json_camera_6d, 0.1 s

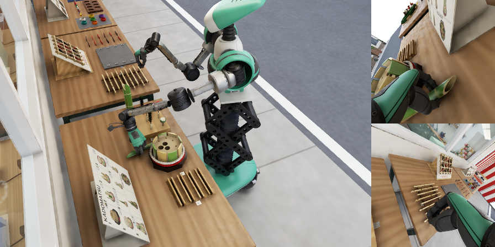R -267 -351 1803, -1 74 68, -86 -35 37, 0, tips 15 41 124, 24 50 126, 6 50 125, -10 41 60, -21 40 55. L -267 153 1645, 2 65 76, -55 -63 56, 21, tips 15 -27 124, 24 -62 126, 6 -63 125, -10 -40 62, -21 -40 56. Base. Camera 1241, 0 -74 -67
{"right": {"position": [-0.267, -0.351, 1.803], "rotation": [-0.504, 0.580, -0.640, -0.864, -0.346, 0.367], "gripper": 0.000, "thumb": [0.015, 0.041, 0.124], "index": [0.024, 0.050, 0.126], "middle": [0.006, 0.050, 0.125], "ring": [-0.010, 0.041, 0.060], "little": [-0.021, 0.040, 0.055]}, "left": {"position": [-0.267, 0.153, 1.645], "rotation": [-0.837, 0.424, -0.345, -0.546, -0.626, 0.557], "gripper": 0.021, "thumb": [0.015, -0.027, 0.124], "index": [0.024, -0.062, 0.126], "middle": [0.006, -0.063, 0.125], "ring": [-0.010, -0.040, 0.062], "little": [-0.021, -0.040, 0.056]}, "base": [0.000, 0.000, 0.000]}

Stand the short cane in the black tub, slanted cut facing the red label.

{"right": {"position": [-0.267, -0.351, 1.803], "rotation": [-0.504, 0.580, -0.640, -0.864, -0.346, 0.367], "gripper": 0.000, "thumb": [0.016, 0.044, 0.123], "index": [0.023, 0.048, 0.125], "middle": [0.006, 0.049, 0.125], "ring": [-0.011, 0.041, 0.060], "little": [-0.021, 0.040, 0.055]}, "left": {"position": [-0.267, 0.153, 1.645], "rotation": [-0.837, 0.424, -0.345, -0.546, -0.626, 0.557], "gripper": 0.006, "thumb": [0.017, -0.048, 0.117], "index": [0.022, -0.051, 0.122], "middle": [0.006, -0.054, 0.121], "ring": [-0.010, -0.040, 0.059], "little": [-0.021, -0.040, 0.055]}, "base": [0.000, 0.000, 0.000]}
